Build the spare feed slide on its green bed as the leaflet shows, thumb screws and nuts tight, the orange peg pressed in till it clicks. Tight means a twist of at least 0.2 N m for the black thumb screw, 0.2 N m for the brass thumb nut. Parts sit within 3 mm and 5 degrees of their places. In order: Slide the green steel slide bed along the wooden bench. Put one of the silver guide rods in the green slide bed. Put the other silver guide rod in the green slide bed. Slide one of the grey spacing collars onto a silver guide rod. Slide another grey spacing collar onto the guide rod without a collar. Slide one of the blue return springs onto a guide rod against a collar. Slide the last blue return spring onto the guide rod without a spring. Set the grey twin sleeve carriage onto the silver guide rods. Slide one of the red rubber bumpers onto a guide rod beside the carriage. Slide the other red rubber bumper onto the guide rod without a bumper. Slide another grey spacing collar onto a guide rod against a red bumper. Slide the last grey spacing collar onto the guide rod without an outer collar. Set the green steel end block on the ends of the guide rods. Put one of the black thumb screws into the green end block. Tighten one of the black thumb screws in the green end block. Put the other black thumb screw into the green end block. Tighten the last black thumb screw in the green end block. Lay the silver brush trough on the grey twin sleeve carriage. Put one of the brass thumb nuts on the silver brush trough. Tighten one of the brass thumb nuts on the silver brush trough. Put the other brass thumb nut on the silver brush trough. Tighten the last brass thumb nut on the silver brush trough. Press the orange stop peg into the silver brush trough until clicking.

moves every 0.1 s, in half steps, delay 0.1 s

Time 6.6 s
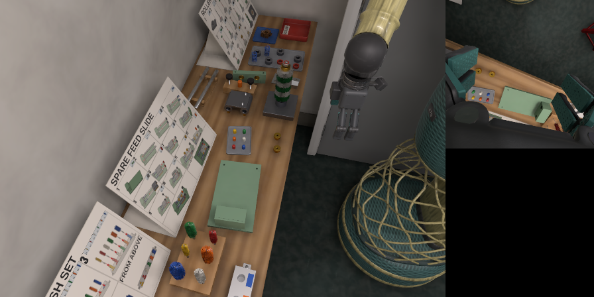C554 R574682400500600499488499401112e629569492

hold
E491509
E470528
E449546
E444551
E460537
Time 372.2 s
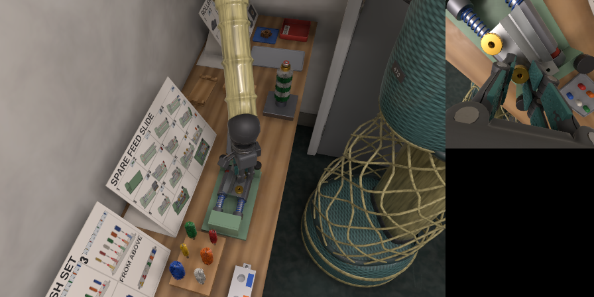C554 R506729388500600499468500595022e506594481

R502500500500588500500e501494496
R502500500500596500500
R502500500500598500500e504486487
R502500500500602500500e502488491
R502498500500604500500
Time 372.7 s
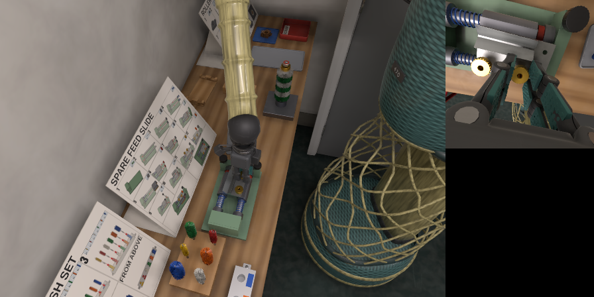C554 R506729387499600499543501590022e506592478

R502498502500604500500e505482485
R502498502500602500500
R502498502500602500500e507482482
R502498502500604500500
R502498502500604500500e508478478
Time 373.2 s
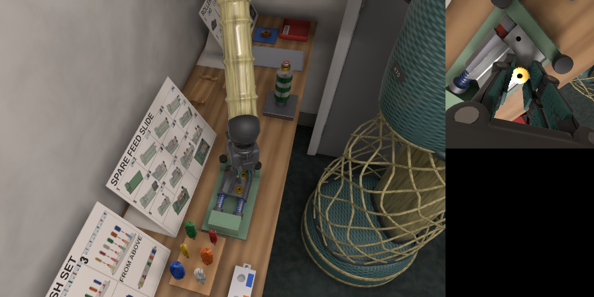C554 R506729387499600499599501514022e508587474

R502498502500602500500
R502498502500602498500e510476476
R502498502500604498500e511476473
R502498502500604500500e512474469
R502498500502604500500
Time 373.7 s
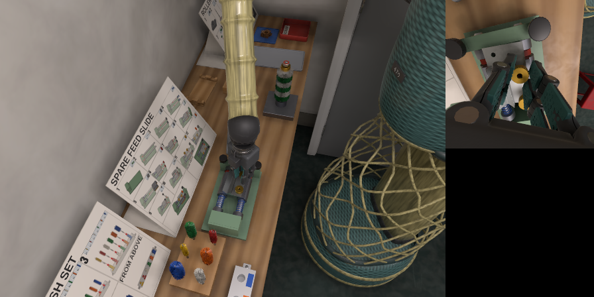C554 R506729387500600499566499425022e511580467

R502498500502604498500e518468458
R502498500500602500500e520470457
R502498502500602500500
R500498502500604500500e525466448
R500498500500604500500
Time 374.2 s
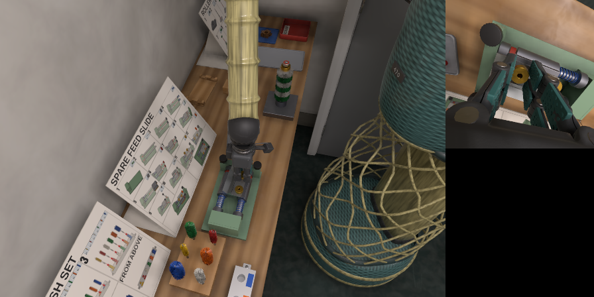C554 R506729387500600499473499404022e516572455

R500496500500602500500e532468441
R500496500502602500500
R500496500502604500500e536472440
R500496500500604500500
R498496500500588500500e531480449
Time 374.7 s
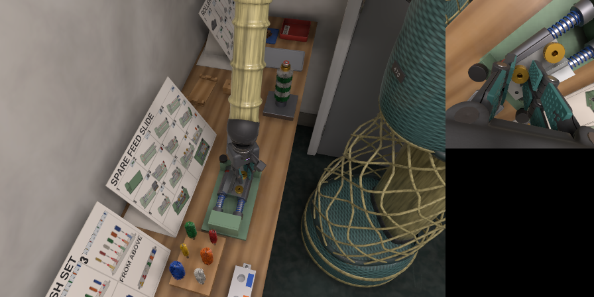C554 R506729387500600499404500470022e524564439

R498496500500550502500e517488472
hold
hold
R500500500500500500500
hold
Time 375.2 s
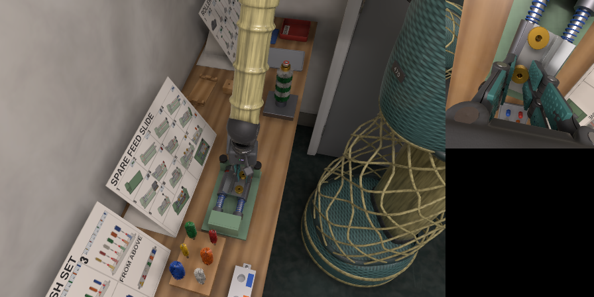C554 R506729387500600499401500512022e528562433

hold
hold
hold
R502500500500500500511
hold
hold
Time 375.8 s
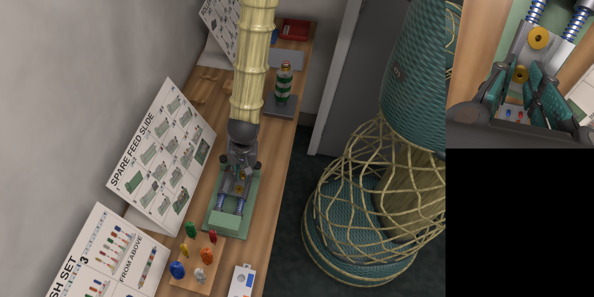C554 R506729387500600499401500512022e528562433

hold
R500498500500476500500
R498498500500434500500e478510537
R498498502500406500500e468518557
R500500500500398500500e465524562
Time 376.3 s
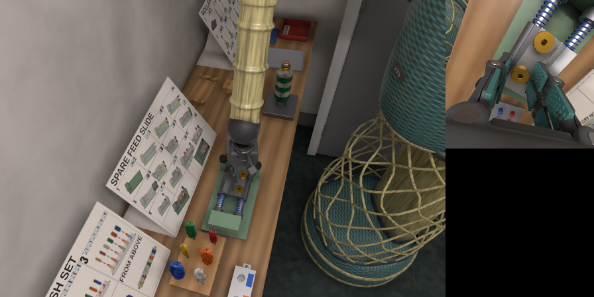C554 R506729387500600499401500489033e526563436

R502500500500398500500e465530562
R502500498500400500500e467530561
R502500500500400500500e470534559
R500500500500400500500
R500502500500400500500e475534550
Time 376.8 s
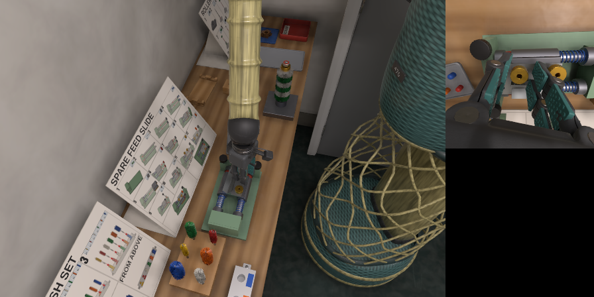C554 R506728387500600499454499411033e517570453

R500500500500398500500e477536549
R502500500500398500500e481534540
R502500500500400500500e484530536
R502500500500400500500e484532536
R502500498500398500500
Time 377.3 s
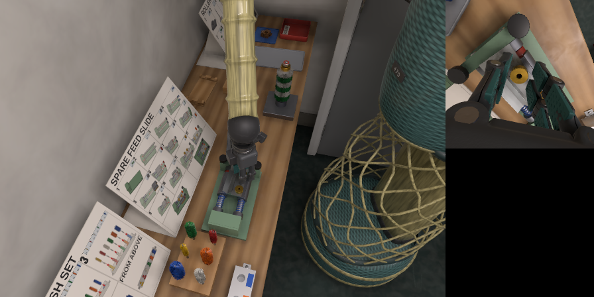C554 R506729388500600499548499412033e511579466

R500500498500398500500e489526527
R500500500500398500500
R502502500500400500500e492522522
R502502500500400500500e492524522
R500500500500398500500e494520520
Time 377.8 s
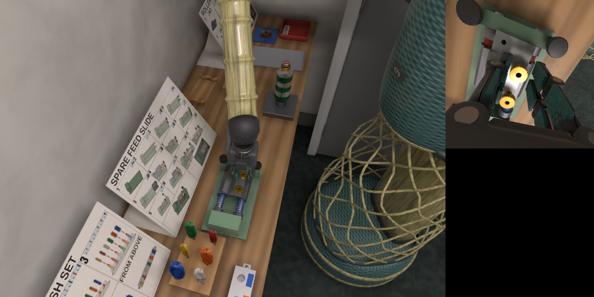C554 R506729388500600499600500491033e508586473

R500500500500398500500e494520520
R502500498500400500500
R500500498500400500500e496514511
R500500500500398500500e495518517
R500500502500398500500
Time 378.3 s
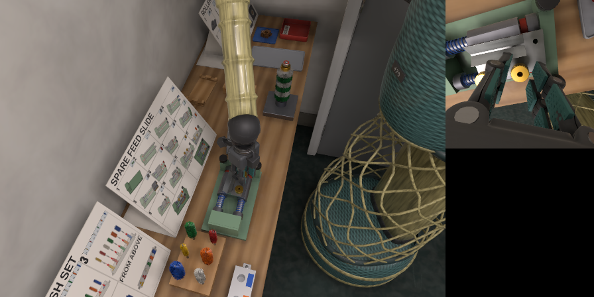C554 R506729387500600500563500577033e507591478

R502500500500398500500e496514513
R502500498500398500500
R500500498500400500500e496516513
R500500500500400500500
R500500502500422500500e498510511
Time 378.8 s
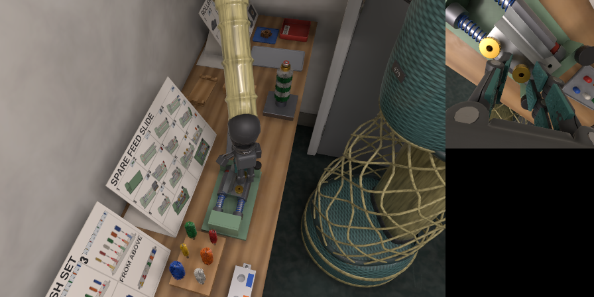C554 R506729387500600500471500596033e506595481

R500500500500462500500
hold
hold
R500500500500502500480
hold
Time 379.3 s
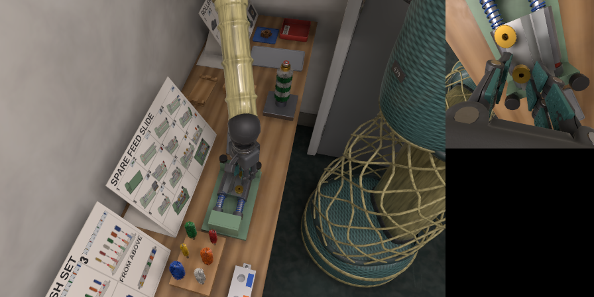C554 R506729387500600500439500579033e505597482

hold
hold
R502500498500522500500
R502500498500562500500
R502500498500590500500e502488491
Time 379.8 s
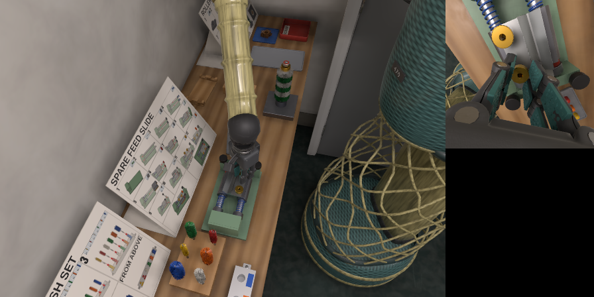C554 R506729388500600500445500583022e505596482

R502500500500598500500e501494496
R502500500500598500500
R502500500500598500500e502490491
R502500500500598500500
R502500500500600500500e504486489
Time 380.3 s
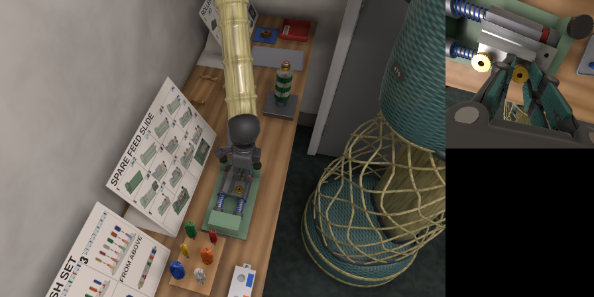C554 R506729387500600499532501595022e506593479

R502500500500602500500
R502500500500604500500e504484487
R502498500500604500500
R502498500500602500500e505482485
R502498502500602500500
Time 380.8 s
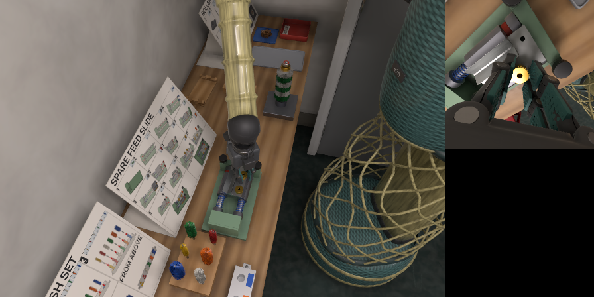C554 R506729387500600499597501526022e507588475

R502498502500604500500e508480478
R502498502500604500500
R502498500500602500500e509478474
R502498500500602500500
R502498502500602498500e512474469
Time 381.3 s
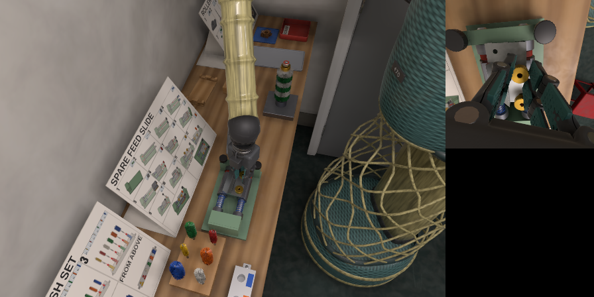C554 R506729387499600499575500434022e510582469

R502498502500604498500e513474471
R502498502500604498500e514474469
R502498500500604500500e517472462
R502498500500604500500
R502498500500604498500
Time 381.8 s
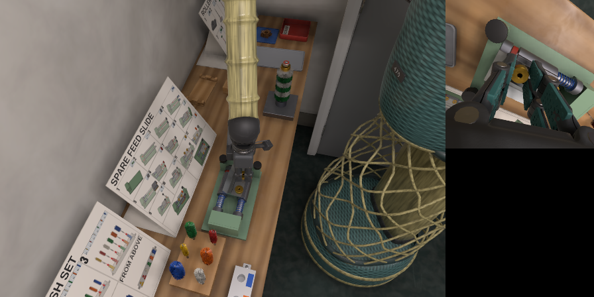C554 R506729387499600499486499401022e514575459

R500498500500606500500e526466446
R500498502502604500500
R500496502500604500500
R500496500500592500500e532472445
R500496500502552502500
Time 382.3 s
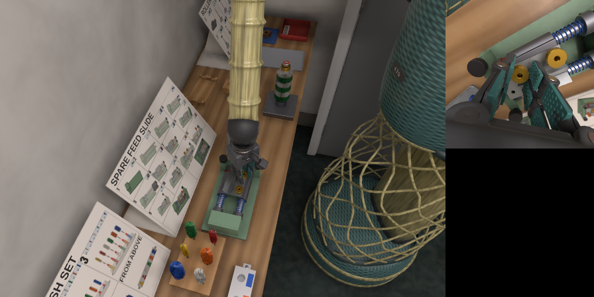C554 R506729387500600499410500457023e521566444

hold
R500498502500502500500
hold
R500498502500502500500
R500498500500510500500
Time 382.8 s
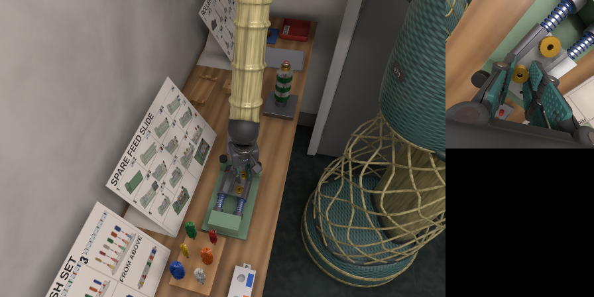C554 R506729387500600499402500479022e524564440

R500498500500514500500
hold
R500498500500504500500
hold
hold
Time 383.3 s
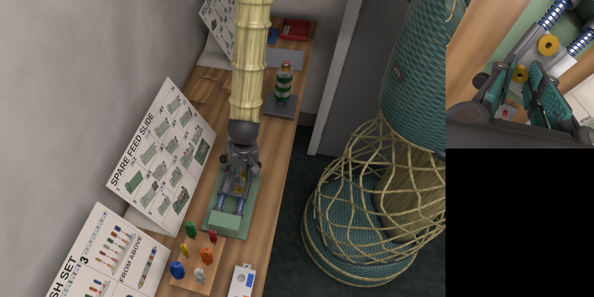C554 R506729387500600499401500485022e524564439

R500498502500502500511
hold
hold
hold
hold
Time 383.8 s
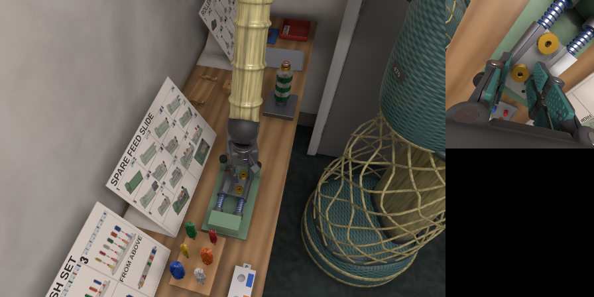C554 R506729388500600499401500486033e524563439

R500500498
hold
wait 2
R498500500
R496500499e495504507
R494500499e494504509
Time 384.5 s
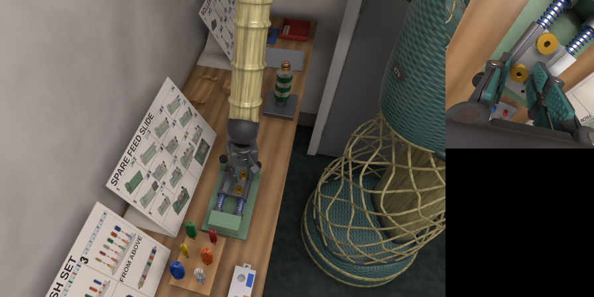C554 R506729387500600499401500486033e524564439

R492500501e495504507
Re499502504
hold
hold
hold
hold
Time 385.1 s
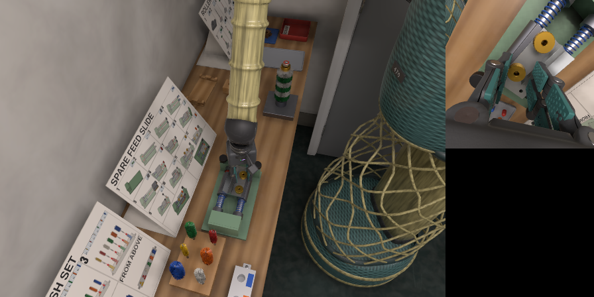C554 R505729387500600499401500486034e523565441

R496498499
R494498499
hold
hold
R502486500
R505472505500500502503
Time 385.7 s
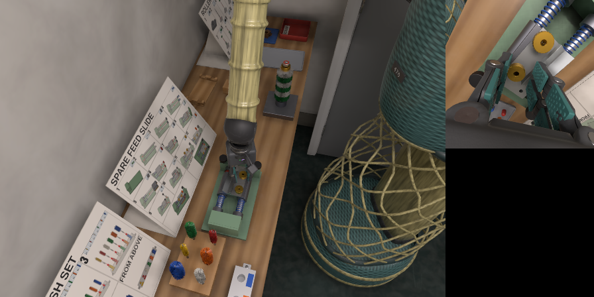C554 R505729387501600499401500486034e523565441

R504466534500498502500e519458513
R502468567e516456532
R500482596500496500500e513460538
R498498616e506472544
R499504624500496498500e499480559
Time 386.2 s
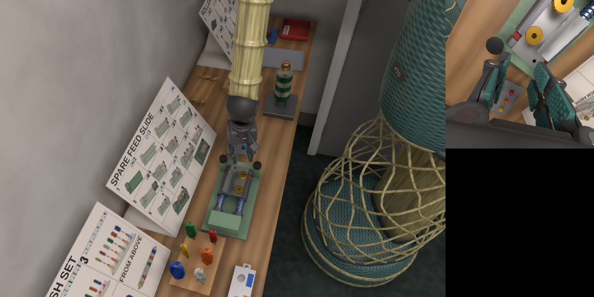C554 R505722404499600499401499484037e527555446

R499504624e495486568
R500506626502496500500e493490572
R499506626502494500500e494492576
R499504624e496494578
R499504624502496500500e497494582
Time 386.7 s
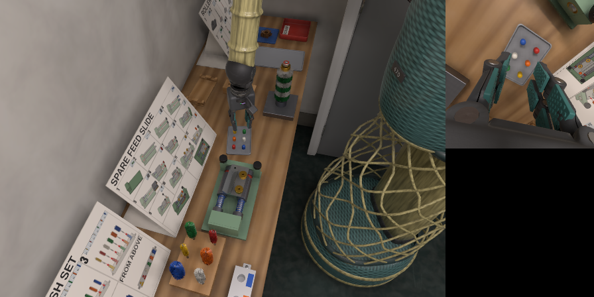C554 R505723436500600499402500480037e526551466

R499504624e500498587
R499504624500496500500e503500593
R499506624500494500500e506502599
R499506622502494502500e511506604
R499506622e519508610
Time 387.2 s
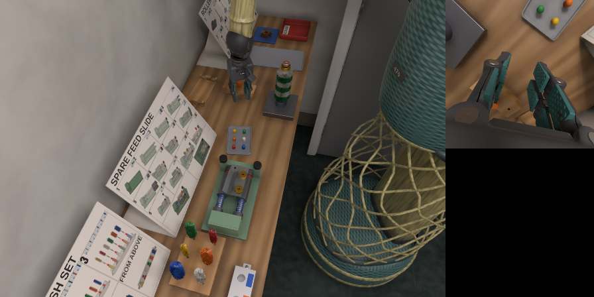C554 R504725474500600498403499475037e527551493

R498504618502496500500e523510612
R500502596e523508589
R500502563e517506560
R499500529e509504525
R499498506
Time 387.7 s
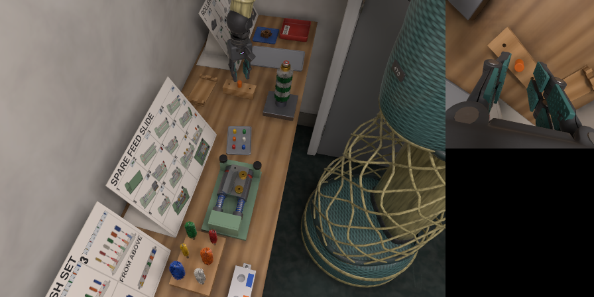C554 R504726500500600499404499473037e533553521

hold
hold
R498526500500498500500
R496550501
R498550498
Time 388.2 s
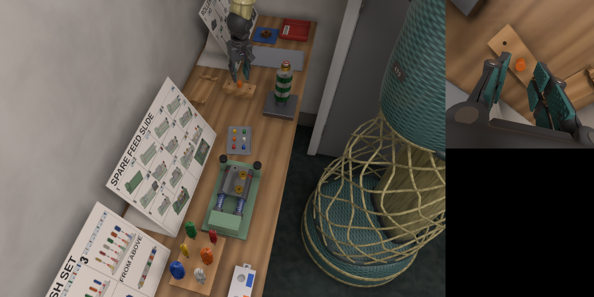C554 R504730500500600499404499472037e532555520

R498534498
R502518500
R502506500
hold
R500500500
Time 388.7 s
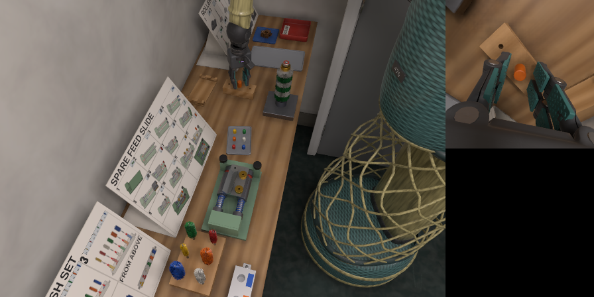C554 R504737500500600499404499472037e525561514

R502500500502500500463
hold
hold
hold
hold
